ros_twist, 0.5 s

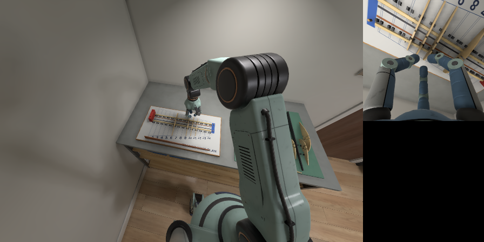R 504 251 103, -1 -5 -100, 3 100 -5, 20, tips 0 -18 146, 15 9 146, -16 9 147. Base. Camera 37 224 737, 53 11 -84, 20 -98 0

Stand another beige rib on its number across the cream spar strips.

twist: {linear: {x: 0.062, y: -0.277, z: 0.000}, angular: {x: -0.01, y: 0.00, z: -0.05}}
gripper: {position: 0.019}
thumb: {thumb_x: 0.000, thumb_y: 0.000, thumb_z: 0.000}
index: {index_x: 0.000, index_y: 0.000, index_z: 0.000}
middle: {middle_x: 0.000, middle_y: 0.000, middle_z: 0.000}
cmd_vel: {linear: {x: 0.000, y: 0.000}, angular: {z: 0.000}}
